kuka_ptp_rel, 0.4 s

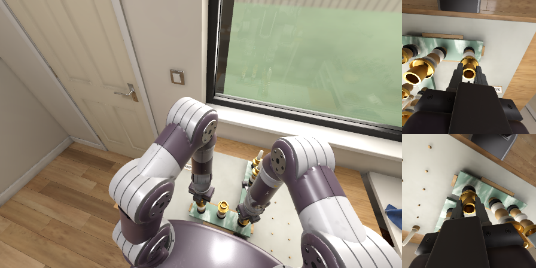R joints -25 18 49 113 96 0 72, 281 -86 135, -1 0 -100, -59 81 0, 29. L joints -19 19 37 125 -143 0 -25, 282 113 166, 0 0 -100, 12 99 0, 29. Torso joints 806. Base. Camera 16 26 901, 64 22 -74, 32 -95 0

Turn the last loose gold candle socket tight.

R: PTP_REL {A1 -0.10, A2 0.11, A3 -0.27, A4 0.17, A5 -0.33, A6 0.02, A7 -0.35}
R: GRIP(38.7)
L: PTP_REL {A1 0.00, A2 -0.01, A3 0.00, A4 0.00, A5 0.56, A6 -0.01, A7 0.46}
L: GRIP(38.8)
